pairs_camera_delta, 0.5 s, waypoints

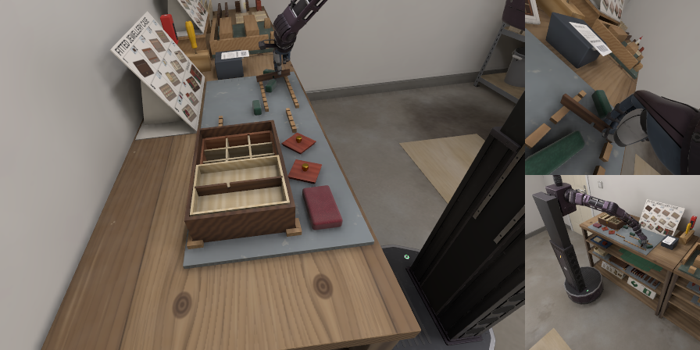R 62 -390 1012, 7 71 70, -11 -70 71, 2, tips 12 31 104, 20 45 106, 5 46 105, -8 34 55, -18 33 50. Base. Camera 1319, -7 -73 -68

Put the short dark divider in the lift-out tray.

position x=-17 y=-25 z=-104 rotation rx=-0.6 ry=-5.7 rz=-5.9 grip=-2 thumb thumb_x=+1 thumb_y=+7 thumb_z=-2 index index_x=+0 index_y=-4 index_z=-1 middle middle_x=+0 middle_y=-2 middle_z=-1 ring ring_x=+0 ring_y=+0 ring_z=-3 little little_x=+0 little_y=+0 little_z=-3 | base forward=+0 left=+0 turn_left=+0.0
